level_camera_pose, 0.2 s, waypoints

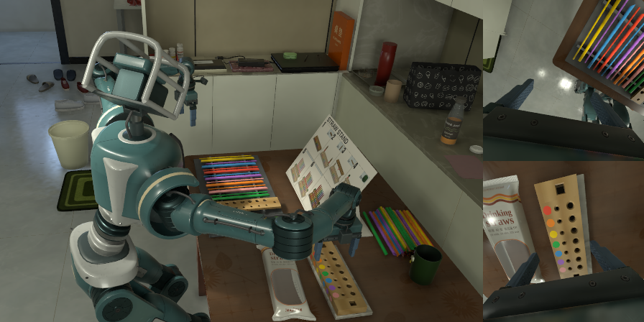R 312 904 984, -1 100 0, 97 1 23, 98. L -182 795 1627, 0 100 0, 48 0 -88, 110. Base. Camera 1766, 2 52 85, 100 -4 0
R578726496499600500597501523098 L455699657500600500548500412110 B500500500

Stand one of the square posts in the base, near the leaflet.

R577725496500600500597500523098 L454698657500600500548500412110 B459498537
